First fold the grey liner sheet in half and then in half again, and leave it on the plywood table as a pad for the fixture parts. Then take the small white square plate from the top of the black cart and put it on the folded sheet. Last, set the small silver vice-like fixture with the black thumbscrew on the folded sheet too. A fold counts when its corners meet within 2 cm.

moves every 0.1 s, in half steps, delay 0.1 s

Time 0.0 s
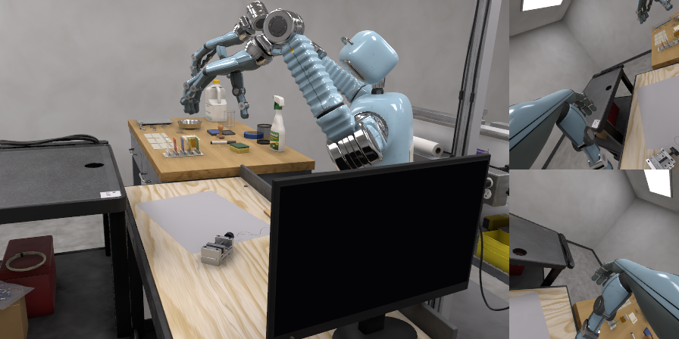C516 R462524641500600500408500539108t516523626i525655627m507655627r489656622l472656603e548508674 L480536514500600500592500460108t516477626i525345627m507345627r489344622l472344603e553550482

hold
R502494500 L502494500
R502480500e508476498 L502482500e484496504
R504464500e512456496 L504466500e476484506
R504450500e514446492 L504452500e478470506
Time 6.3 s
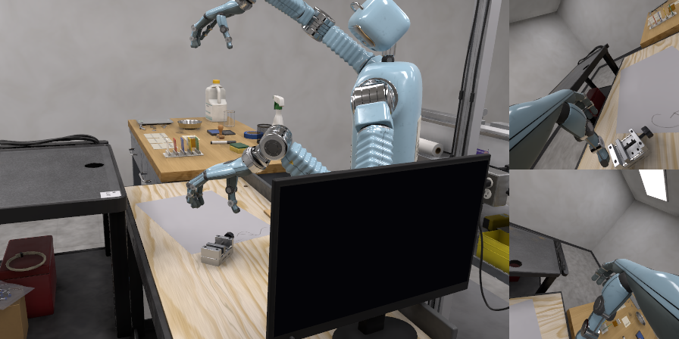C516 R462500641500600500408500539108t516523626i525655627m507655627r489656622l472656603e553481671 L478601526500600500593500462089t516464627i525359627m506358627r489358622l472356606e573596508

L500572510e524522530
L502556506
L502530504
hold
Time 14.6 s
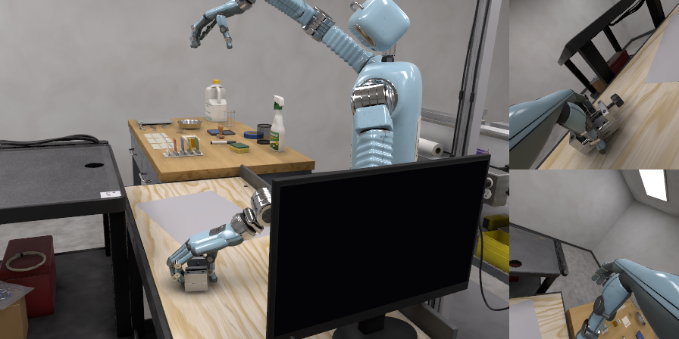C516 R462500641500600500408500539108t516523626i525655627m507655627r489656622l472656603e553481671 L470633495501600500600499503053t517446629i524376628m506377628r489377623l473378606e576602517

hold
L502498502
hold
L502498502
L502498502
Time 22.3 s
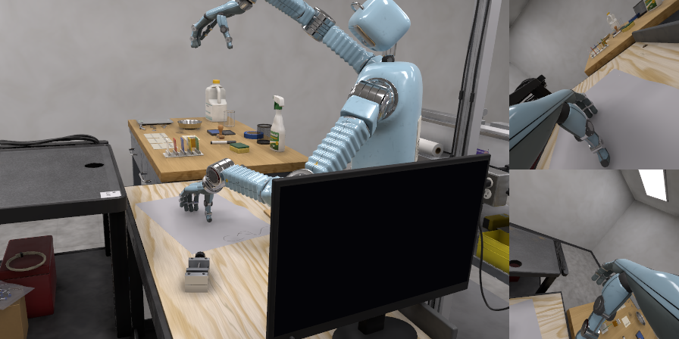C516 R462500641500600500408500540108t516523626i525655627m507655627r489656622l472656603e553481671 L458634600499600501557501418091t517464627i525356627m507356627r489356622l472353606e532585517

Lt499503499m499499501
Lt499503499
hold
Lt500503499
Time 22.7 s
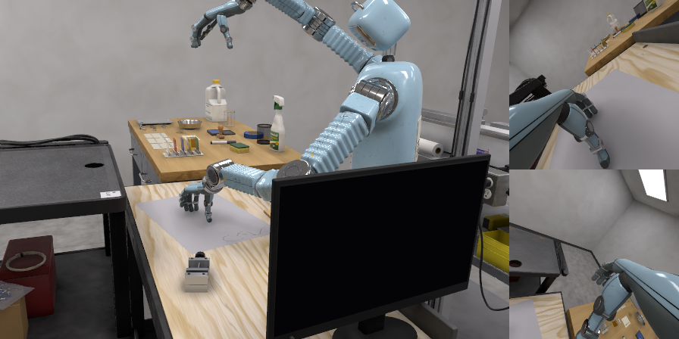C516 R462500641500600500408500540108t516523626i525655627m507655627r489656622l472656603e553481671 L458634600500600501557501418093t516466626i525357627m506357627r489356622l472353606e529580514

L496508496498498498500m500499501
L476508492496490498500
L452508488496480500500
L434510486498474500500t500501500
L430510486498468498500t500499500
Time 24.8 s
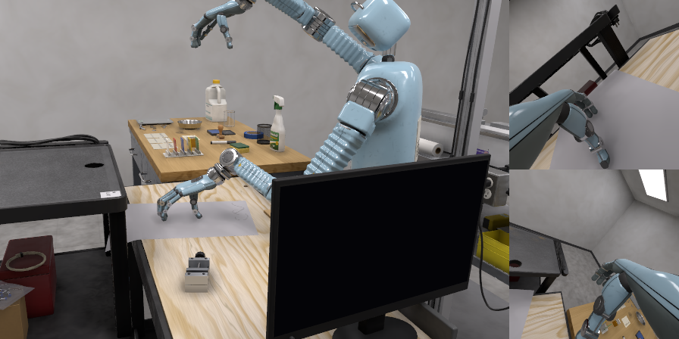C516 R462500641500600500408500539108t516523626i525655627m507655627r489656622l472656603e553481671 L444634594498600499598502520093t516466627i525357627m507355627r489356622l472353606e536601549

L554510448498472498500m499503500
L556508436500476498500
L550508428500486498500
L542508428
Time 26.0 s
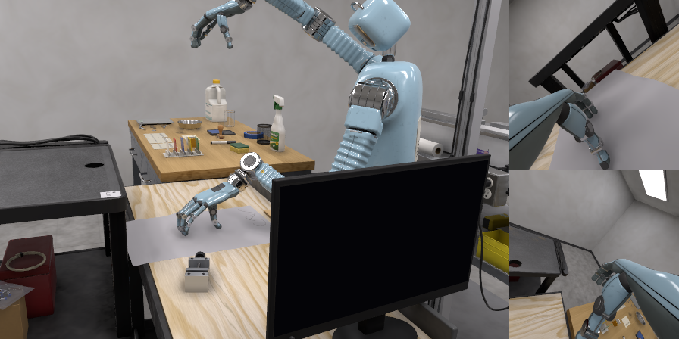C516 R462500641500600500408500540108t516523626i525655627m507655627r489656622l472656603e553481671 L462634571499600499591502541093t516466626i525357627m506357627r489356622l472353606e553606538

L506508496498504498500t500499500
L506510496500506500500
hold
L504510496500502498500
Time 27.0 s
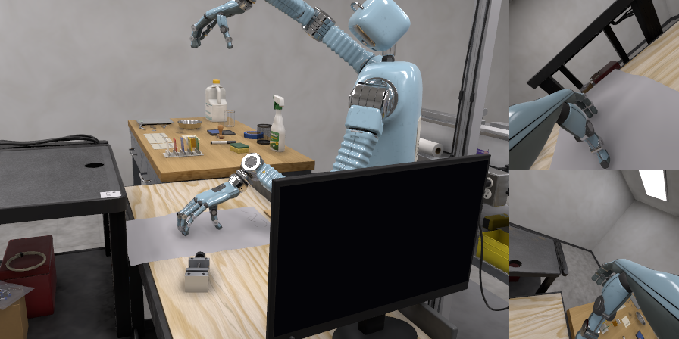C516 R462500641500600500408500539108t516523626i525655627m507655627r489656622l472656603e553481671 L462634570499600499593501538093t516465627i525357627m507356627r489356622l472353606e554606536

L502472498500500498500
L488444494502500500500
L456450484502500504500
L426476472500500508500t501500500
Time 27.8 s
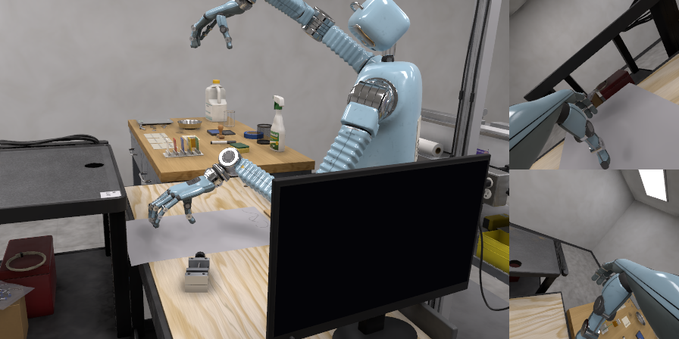C516 R462500641500600500408500540108t516523626i525655627m507655627r489656622l472656603e553481671 L440626562491600499593508537093t516466627i525357627m507357628r489356622l472353606e543601535

L408510464500500514500
L414510466500500514500
L428508472500502512500
L444506478500502510500
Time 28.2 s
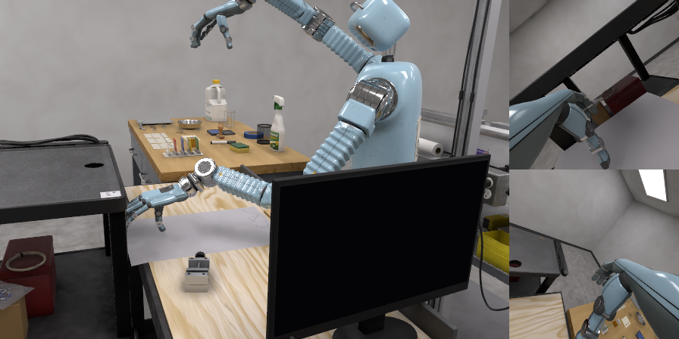C516 R462500641500600500408500540108t516523626i525655627m507655627r489656622l472656603e553481671 L420629554482598499592517536093t516466627i525357627m507357628r489356622l472353606e533596536

L470502488
hold
hold
hold
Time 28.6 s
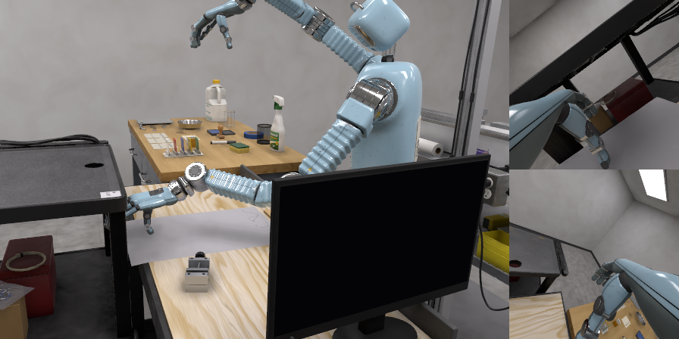C516 R462500641500600500408500539108t516523626i525655627m507655627r489656622l472656603e553481671 L414629552479598499591520536093t516466627i525357627m507357628r489356622l472353606e529593537

hold
hold
Lt506496501i500495499m500498500
Lt535475498i501480495m500486500r500494500l500499500
L500500500t558447481i503455479m499457492r498475496l496493495
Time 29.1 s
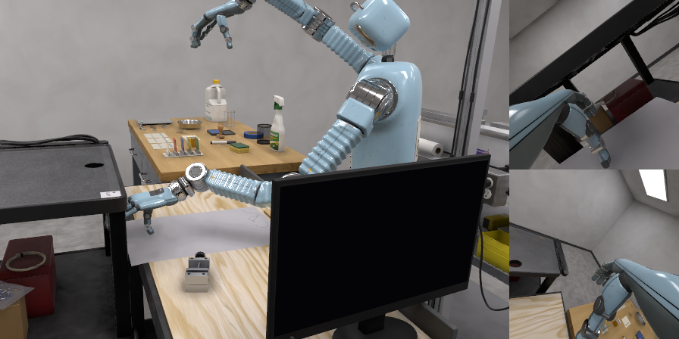C516 R462500641500600500408500539108t516523626i525655627m507655627r489656622l472656603e553481671 L414629552479598499591520536093t520464627i525354627m507356628r489355622l472353606e529594537

Lt553424456i504448464m498443481r495456486l491486490
Lt516420439i503462466m498445468r493452473l486476476
Lt489444451i501486484r494466474l488483482
Lt478470474i500494492m500489487r497488487
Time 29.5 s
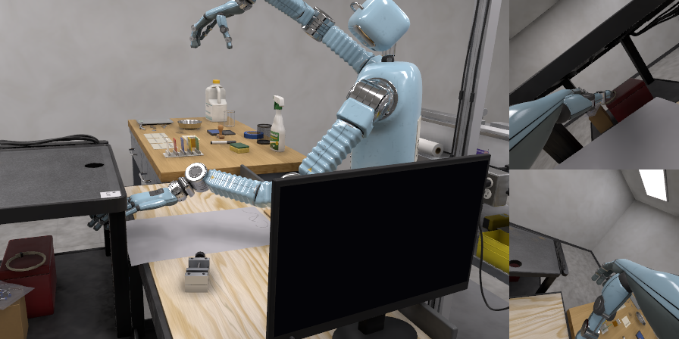C516 R462500641500600500408500539108t516523626i525655627m507655627r489656622l472656603e553481671 L414629552479598499591520536068t579380577i529299592m505291604r483306603l461333590e529593537

Lt488491493i500501502m500499497r499496495l497496494
Lt495497499i498521519m500512512r500505505l499499497
Lt501501502i496554529m500542527r502526519l502510510
Lt504503503i496565517m500565523r504556525l506536522
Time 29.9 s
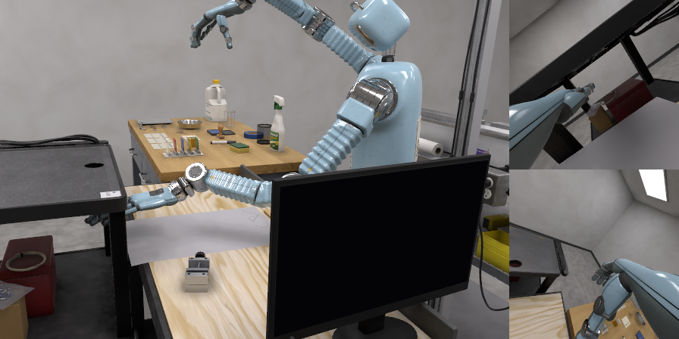C516 R462500641500600500408500539108t516523626i525655627m507655627r489656622l472656603e553481671 L414629552479598499591520536045t562362563i528310603m505293604r481301597l457328582e529593537

Lt501502503i498553502m500568510r504561515l507552516
Lt501502503i499530495r503547502l506549506
Lt502502502m500519497r501525497l504533495
Lm500506499r500512499
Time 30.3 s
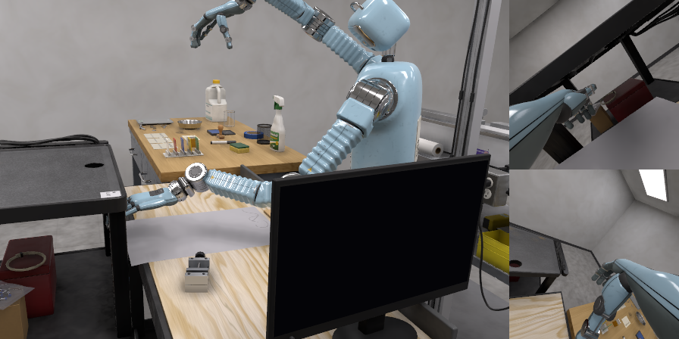C516 R462500641500600500408500539108t516523626i525655627m507655627r489656622l472656603e553481671 L414629552479598499591520536000t564365567i524374612m505367621r486368617l465384600e529593537

Lt506504502i501503503m501503502r501506500l502505500
Lt507505502i503504503m502504504r502503503l501503503
Lt514510503i503504503m503505503r501508500l500503503
Lt514510502i502505502m501509499r500509499l500502503
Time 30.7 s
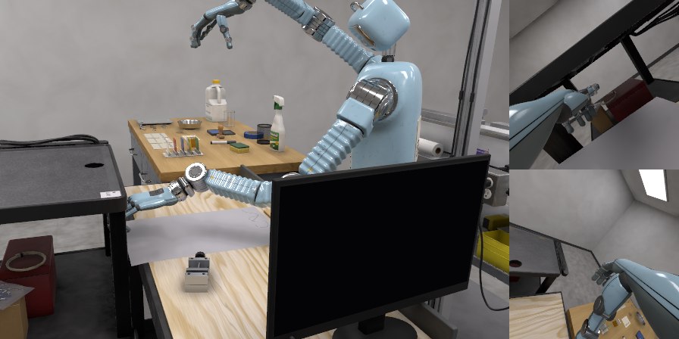C516 R462500641500600500408500539108t516523626i525655627m507655627r489656622l472656603e553481671 L414629552479598499591520536000t570369569i526379615m506372624r487377618l467394600e529593537

Lt513511502i501506502m500509499r500509499l500499502
Lt512512501i500506501m499509499r500509499
Lt512512501i500506501m500509498r500509498l500498502
Lt512512501i499506501m500509498r500509498l500498502
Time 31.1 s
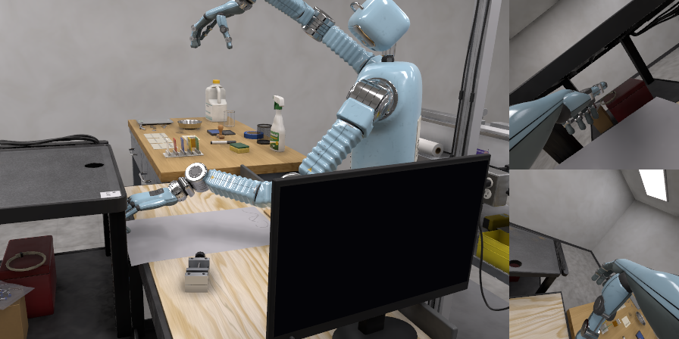C516 R462500641500600500408500539108t516523626i525655627m507655627r489656622l472656603e553481671 L414629552479598499591520536000t587383571i527386617m507382623r487389617l467394602e529593537

Lt511513501i499506501m500509498r500508498l500498502
Lt510514500i499506500m499508498r501508498l499497501
Lt510514500i499506500m499508498r501507498l499497501
Lt509515499i499506500m500508498r501507499l499497501
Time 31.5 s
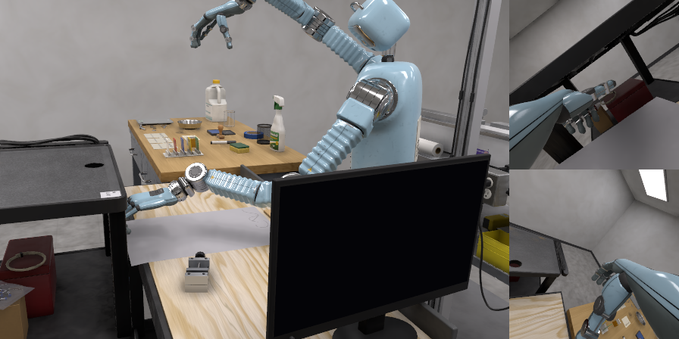C516 R462500641500600500408500539108t516523626i525655627m507655627r489656622l472656603e553481671 L414629552479598499591520536000t600398572i526393618m506393620r488400614l466391605e529593537

Lt508515499i499506500m500507499r500506500l500498501
Lt507515499i499506500m500507499r500506500l500498501
L492502498t507516499i499506500m500506499r500506499l500498501
L480508492500500502500t506516498i499506499m500506499r500506499
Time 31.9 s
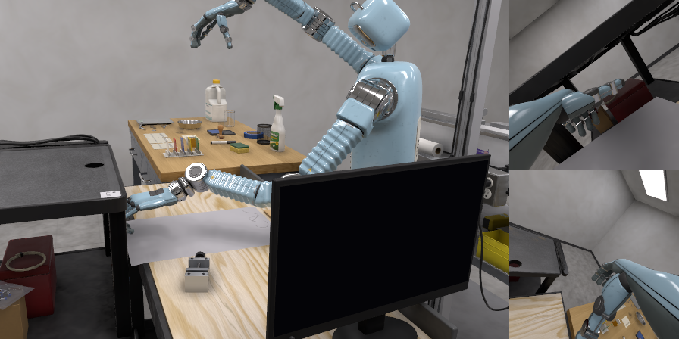C516 R462500641500600500408500539108t516523626i525655627m507655627r489656622l472656603e553481671 L414629552479598499591520536000t610416571i525401618m506402618r488407613l466388606e529593537

L472512490t505516498i499506499m500506499r500506499
L470512490t505516497i499506499m499506499r500506499
L470512490t503510498i499506499m499506499r501506499
L472514490i499506499m500506499r501506498
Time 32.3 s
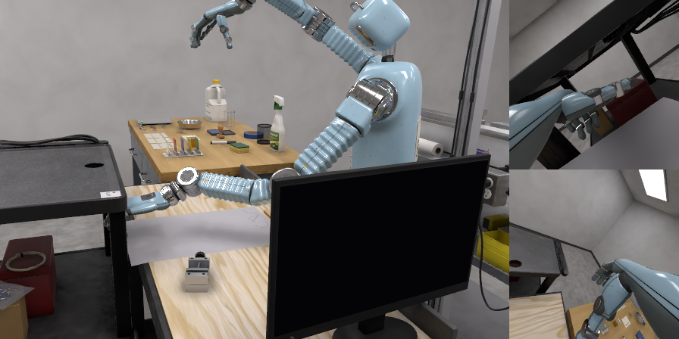C516 R462500641500600500408500539108t516523626i525655627m507655627r489656622l472656603e553481671 L407632550478598499591520536010t617436568i524408617m506410617r488415612l466387606e525591539

L476518490498498502500t501503499i499506499m500506498r500506498
L478522492t501504499i499506499m500506498r500505498
L486526494t501505499i499506499m500506498
L496530498i499506499r500501500
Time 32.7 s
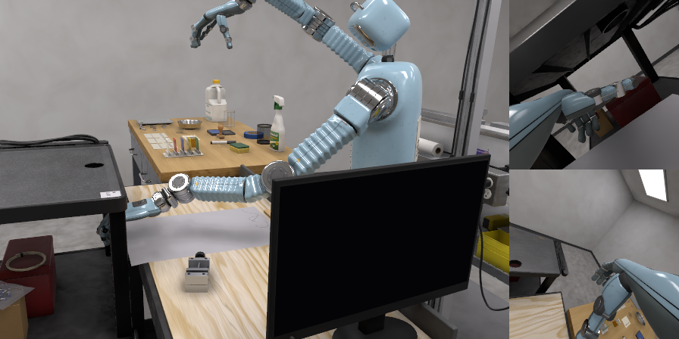C516 R462500641500600500408500540108t516523626i525655627m507655627r489656622l472656603e553481671 L402637548478598498591521536008t618441567i523416615m505417615r489422610l466387606e520587544

L504530500i499505499
L510528504
L520518508
L528506512
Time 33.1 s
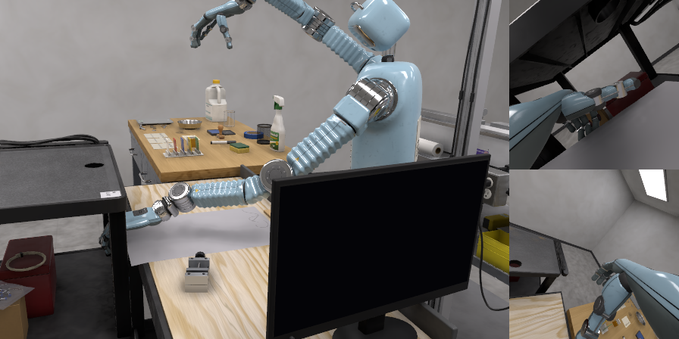C516 R462500641500600500408500539108t516523626i525655627m507655627r489656622l472656603e553481671 L403643548478597498591521536007t618444566i521421614m506420614r489422610l466387606e519587547

L532498512t500499500
L532496512
L524488508
L512474504t500501500
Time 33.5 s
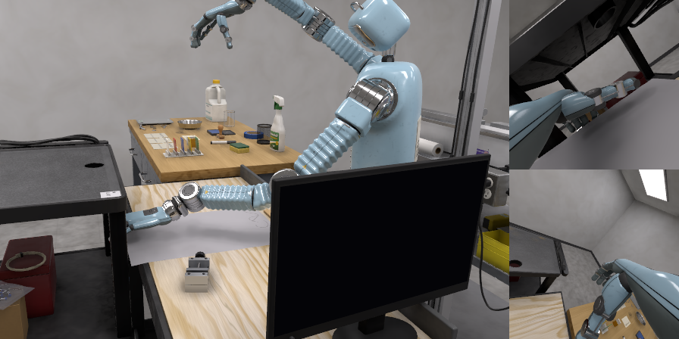C516 R462500641500600500408500539108t516523626i525655627m507655627r489656622l472656603e553481671 L410643551478597498591522536006t618443566i521421614m506420614r489422610l466387606e526592544

L502466502t500501500e502496480
L500466500e498494482
L500474500t500498501
hold
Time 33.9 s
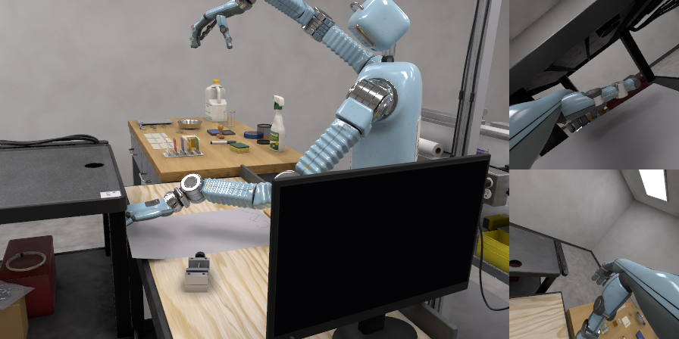C516 R462500641500600500408500539108t516523626i525655627m507655627r489656622l472656603e553481670 L410636551478597498591522536007t618444566i521421614m506420614r489422610l466387606e527593540

Lt500499500
Lt500503499
Lt500505499
Lt500501500
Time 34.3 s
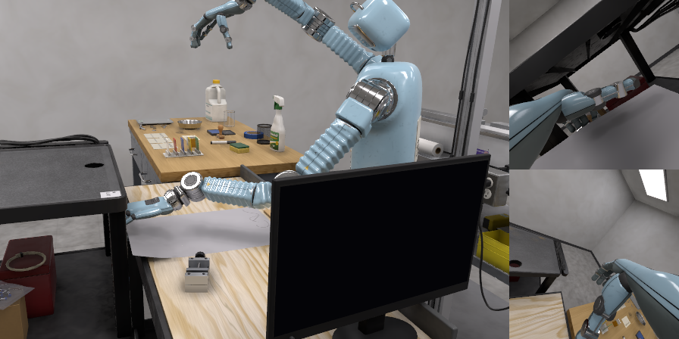C516 R462500641500600500408500539108t516523626i525655627m507655627r489656622l472656603e553481670 L410635551478597498591521536006t618443566i521421614m506420614r489422610l466387606e527593540

Lt500498501
L508496502t500498501
L518492506502502500500t500498500
L524488510502502498500
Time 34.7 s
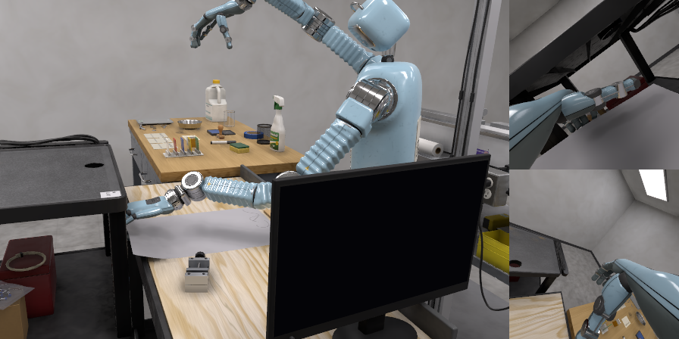C516 R462500641500600500408500539108t516523626i525655627m507655627r489656622l472656603e553481671 L411635552478597498591521536006t618443567i521421614m506420614r489422610l466387606e527593540

L524486508t500501500
L522482508502500498500t500501500
L518480508502500496500
L512482504t500499500
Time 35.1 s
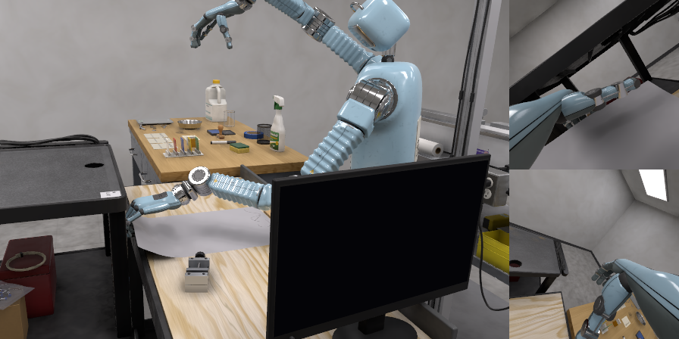C516 R462500641500600500408500539108t516523626i525655627m507655627r489656622l472656603e553481670 L417631553479598500591520536006t618444566i521421614m506420614r489422610l466387606e531595537

L506492502t500498500
hold
Lt499500500
Lt500501500
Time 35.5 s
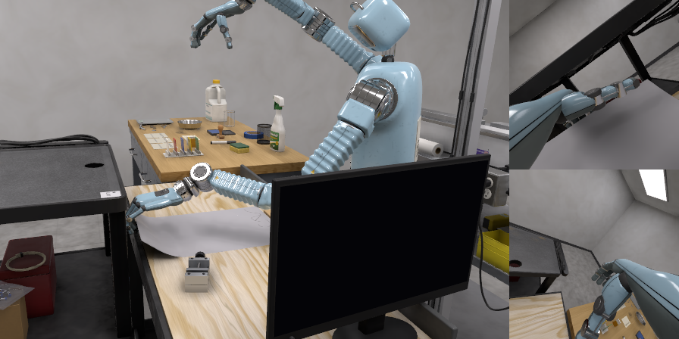C516 R462500641500600500408500539108t516523626i525655627m507655627r489656622l472656603e553481670 L418630554480598500591519536005t618442567i521421614m506420614r489422610l466387606e532595537

Lt499498501
Lt497500507
hold
Lt497499507
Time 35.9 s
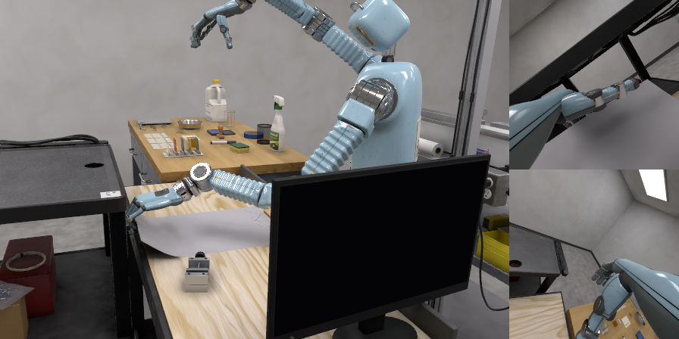C516 R462500641500600500408500539108t516523626i525655627m507655627r489656622l472656603e553481671 L418630554480598500591519536004t616442570i521421614m506420614r489422610l466387606e532595537

Lt497499507
Lt497499507
Lt497501506
Lt497504506
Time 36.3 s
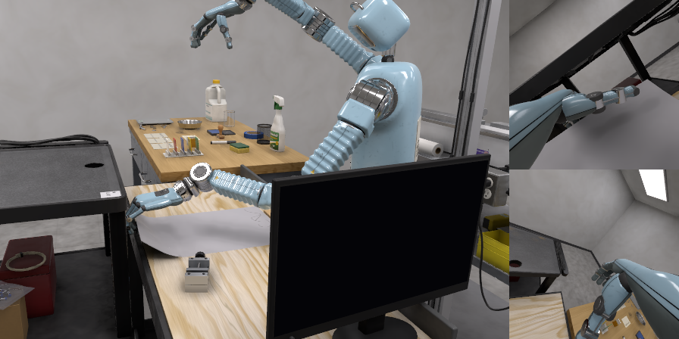C516 R462500641500600500408500539108t516523626i525655627m507655627r489656622l472656603e553481671 L418630554480598500591519536004t612441579i521421614m506420614r489422610l466387606e532595537

Lt496502506
Lt496502506
Lt496500506
Lt496499506
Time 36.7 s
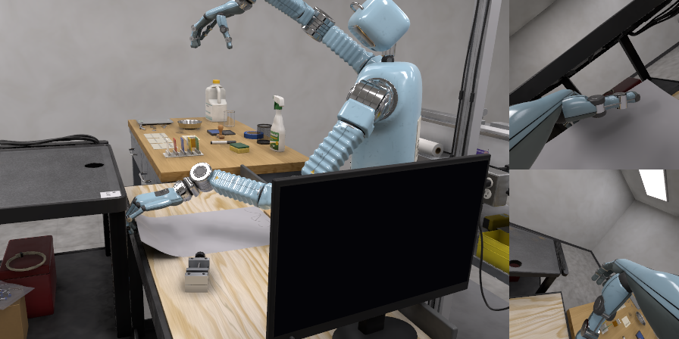C516 R462500641500600500408500540108t516523626i525655627m507655627r489656622l472656603e553481671 L418630554480598500591519536007t608444586i521421614m506420614r489422610l466387606e532595537

Lt496499506
Lt496502505
L506492502t496504505
L514482506500500498500t496503505
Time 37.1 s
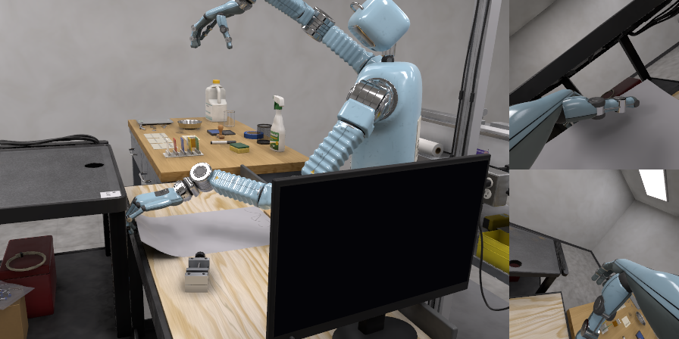C516 R462500641500600500408500539108t516523626i525655627m507655627r489656622l472656603e553481671 L418630554480598500591519536007t603444593i521421614m506420614r489422610l466387606e532595537

L520476508502500496500t495499506
L524474510502500496500t495499505
L526476510502500496500t495501505
L526480510t495505504
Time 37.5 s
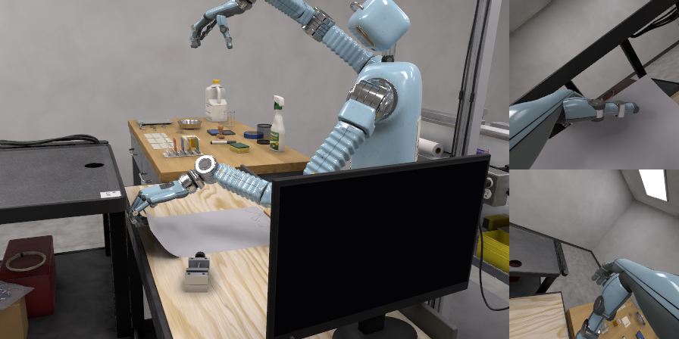C516 R462500641500600500408500539108t516523626i525655627m507655627r489656622l472656603e553481670 L422625556482598501592516536008t597446600i521421614m506420614r489422610l465387607e533596535

L528484510500500496500t495510504l499500500
L528486512502500494500t495510503l497500500
L530488514t495508503
L530492512502500496500t494505504l496501500
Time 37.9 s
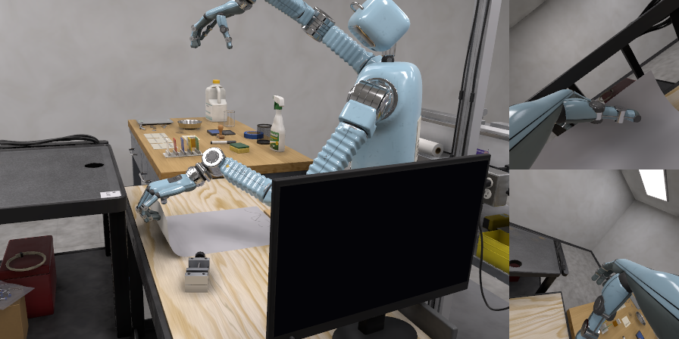C516 R462500641500600500408500539108t516523626i525655627m507655627r489656622l472656603e553481670 L429621558485599502592513536018t591456604i521421614m506420614r489422610l463387607e535597534

L530496512502500494500t494504503l496501500
L530496512502500494500t494503503
L522500510t494503503l497501500
L510500504500500498500t494504503l497501500
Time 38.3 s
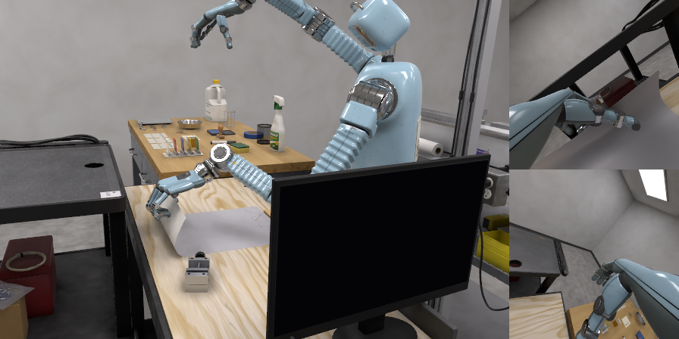C516 R462500641500600500408500539108t516523626i525655627m507655627r489656622l472656603e553481670 L435620561488599503593510537024t584461608i521421614m506420614r489422610l459388607e538599534

Lt494503503l497501500
Lt494503503l497501500
Lt494501503l497501500
Lt494501503l497501500
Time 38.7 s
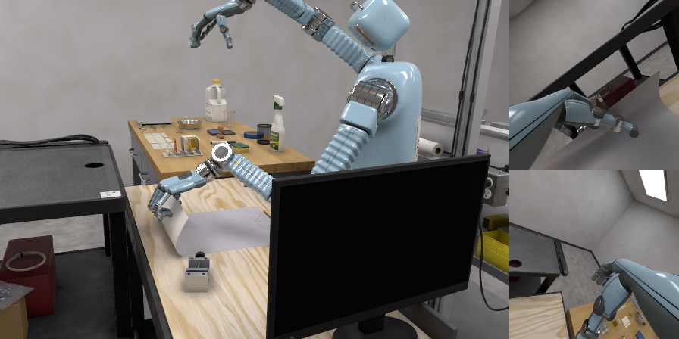C516 R462500641500600500408500539108t516523626i525655627m507655627r489656622l472656603e553481670 L436620561489599503593509537027t576464612i521421614m506420614r489422610l455390607e539599534

Lt494500503l497501500
L500500500t494500503l497502500
Lt494500503l497502500
Lt494500503
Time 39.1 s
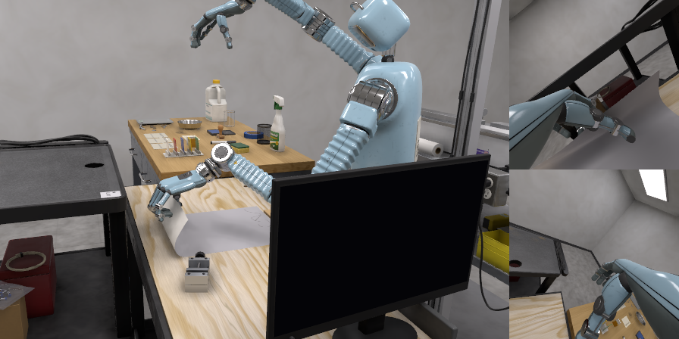C516 R462500641500600500408500539108t516523626i525655627m507655627r489656622l472656603e553481671 L436620561489599503593509537028t569465616i521421614m506420614r489422610l451392607e539599534

Lt494491504l497502500
Lt494484505
Lt494484505
Lt494483504
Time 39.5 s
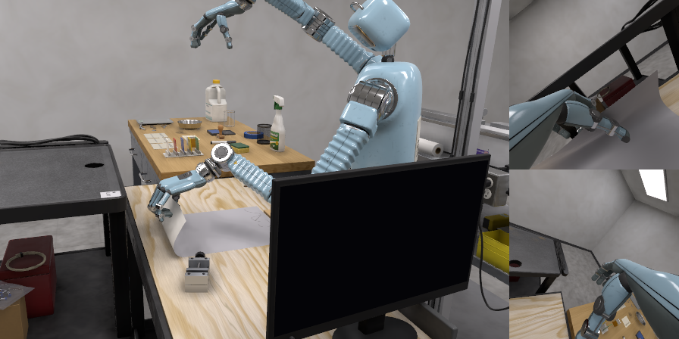C516 R462500641500600500408500539108t516523626i525655627m507655627r489656622l472656603e553481671 L436620561489599503593509537017t561455621i521421614m506420614r489422610l450392607e539599534

Lt494483502
Lt493483501
Lt493484500
Lt494489501
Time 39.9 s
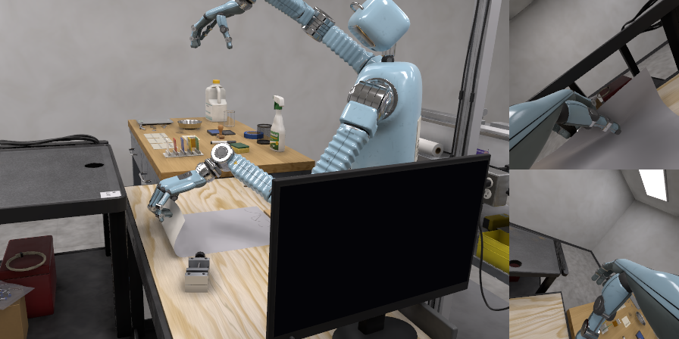C516 R462500641500600500408500539108t516523626i525655627m507655627r489656622l472656603e553481671 L436620561489599503593509537000t553435624i521421614m506420614r489422610l450392607e539599534

Lt494493501
Lt494495501
Lt494494500
Lt494495500
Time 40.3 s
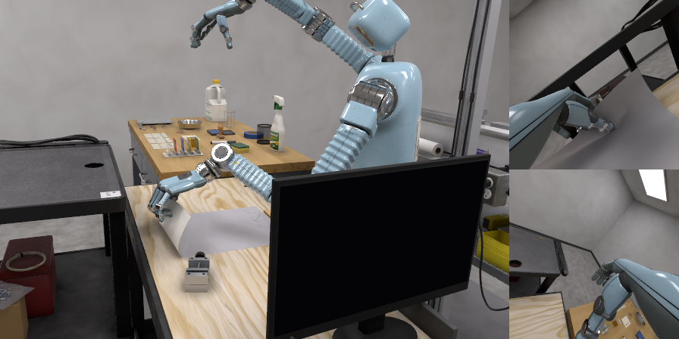C516 R462500641500600500408500539108t516523626i525655627m507655627r489656622l472656603e553481671 L436620561489599503593509537000t546425625i521421614m506420614r489422610l450392607e539599534

Lt494496500
Lt494498500
Lt494498500
Lt494499500
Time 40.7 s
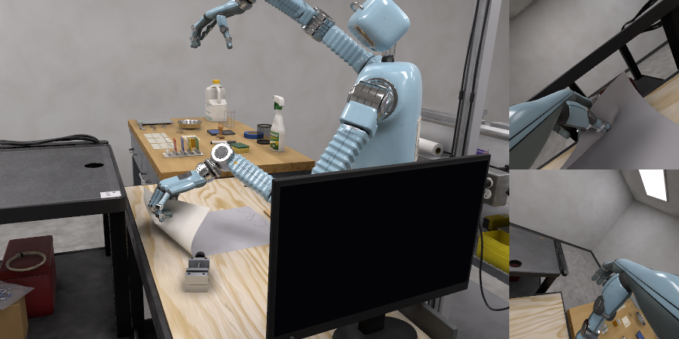C516 R462500641500600500408500539108t516523626i525655627m507655627r489656622l472656603e553481671 L436620561489599503593509537000t539420625i521422614m506420614r489422610l450392607e539599534

Lt494499501
Lt494499501
Lt494499501
hold
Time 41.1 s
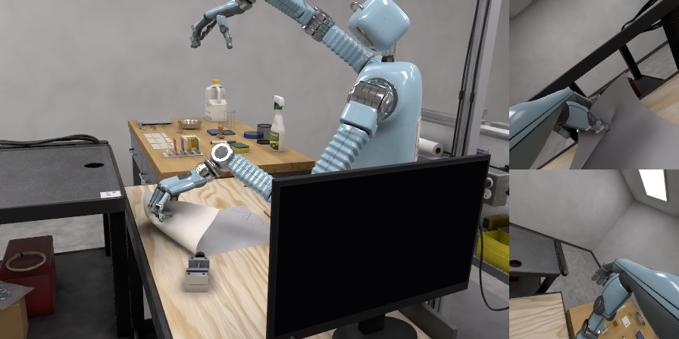C516 R462500641500600500408500539108t516523626i525655627m507655627r489656622l472656603e553481671 L436620561489599503593509537000t537421626i521422614m506420614r489422610l450392607e539599534

Lt494498500
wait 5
Lt493505502
Lt493513503
Lt492516504
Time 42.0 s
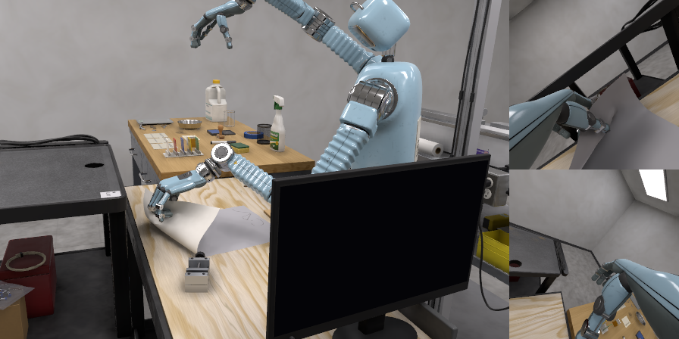C516 R462500641500600500408500539108t516523626i525655627m507655627r489656622l472656603e553481671 L436620561489599503593509537000t536423626i521423614m506420614r489422610l450392607e539599534

Lt492516503
Lt492516502
Lt495517501
Lt496516500
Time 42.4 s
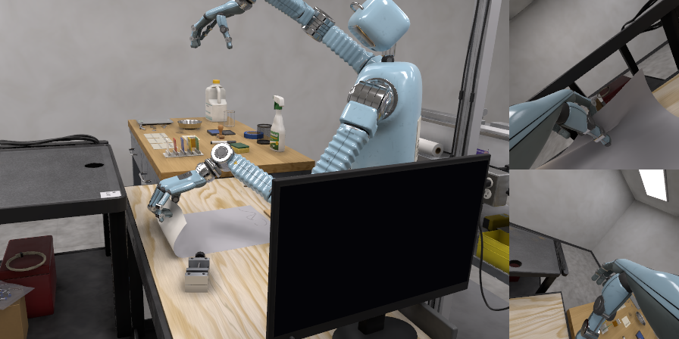C516 R462500641500600500408500539108t516523626i525655627m507655627r489656622l472656603e553481671 L436620561489599503593509537005t527442630i521422614m506420614r489422610l450392607e539599534

Lt498514499
hold
Lt499505499
Lt499504499
hold
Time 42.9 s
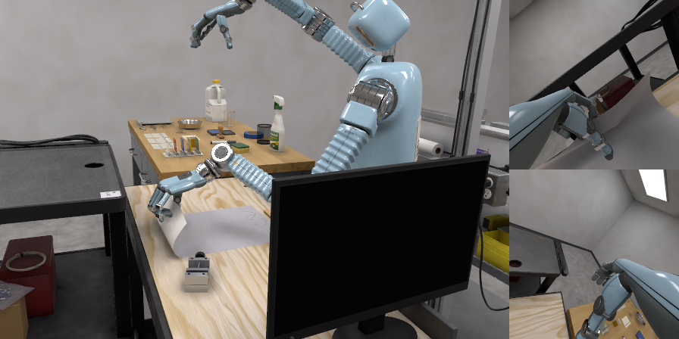C516 R462500641500600500408500539108t516523626i525655627m507655627r489656622l472656603e553481671 L436620561489599503593509537023t524460629i521422614m506420614r489422610l450392607e539599534

Lt497498499
Lt495493499
Lt494489501
Lt496483501
Lt499483501
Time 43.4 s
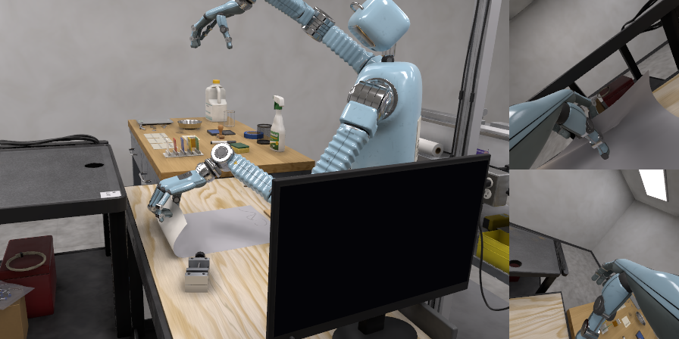C516 R462500641500600500408500539108t516523626i525655627m507655627r489656622l472656603e553481671 L436620561489599503593509537015t518453629i521422614m506420614r489422610l450392607e539599534

Lt501483500
Lt502483498
Lt502483498
Lt502484497
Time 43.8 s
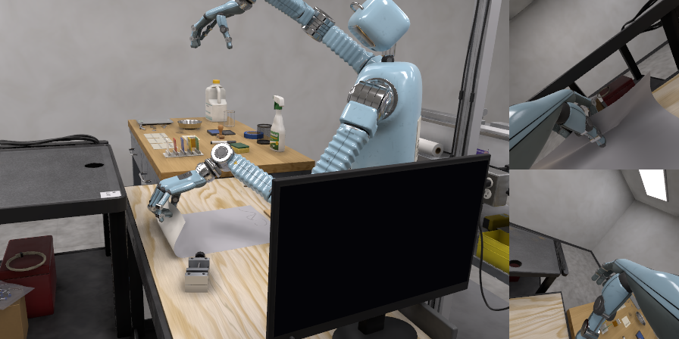C516 R462500641500600500408500539108t516523626i525655627m507655627r489656622l472656603e553481671 L436620561489599503593509537000t519435629i522419615m506420614r489422610l450392607e539599534

Lt501489498
Lt501488497
Lt501488497
Lt501489498
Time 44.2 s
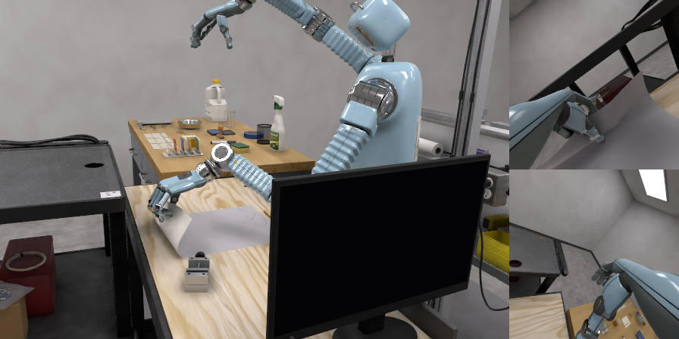C516 R462500641500600500408500539108t516523626i525655627m507655627r489656622l472656603e553481671 L436620561489599503593509537000t519431629i523417615m506420614r489422610l450392607e539599534

Lt501491498
Lt501490498
Lt501489497
Lt501491498
